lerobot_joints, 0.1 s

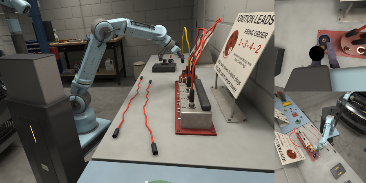R joints 66 23 29 87 -49 42 29, 482 -467 176, 36 -58 -73, -85 -53 0, 16. Torso joints 301. Base. Camera -602 -761 409, 81 46 -37, 46 -88 -9
{"j1.pos": 65.6, "j2.pos": 22.9, "j3.pos": 29.1, "j4.pos": 86.6, "j5.pos": -49.2, "j6.pos": 42.0, "j7.pos": 28.6, "grip.pos": 22, "t1.pos": 300.8, "forward.pos": 0.0, "left.pos": 0.0, "turn_left.pos": 0.0}

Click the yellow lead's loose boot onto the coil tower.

{"j1.pos": 65.5, "j2.pos": 23.3, "j3.pos": 28.9, "j4.pos": 86.1, "j5.pos": -49.3, "j6.pos": 42.0, "j7.pos": 28.6, "grip.pos": 0, "t1.pos": 300.9, "forward.pos": -0.2, "left.pos": -0.1, "turn_left.pos": 0.0}
